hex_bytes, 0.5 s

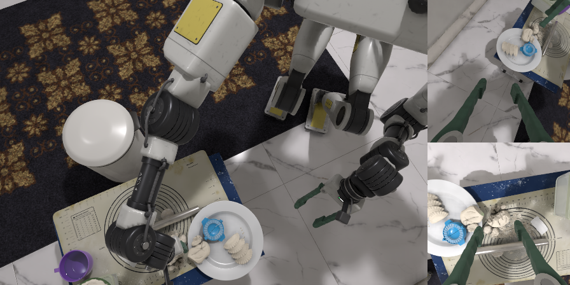R -124 973 -58, 1 100 -10, -92 -3 -40, 75. L 296 890 61, -41 87 -28, -69 -9 72, 60. Camera 1330, 1 95 30, 100 -1 0

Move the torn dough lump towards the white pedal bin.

83A83792685D7137BA64880080180080080080083A
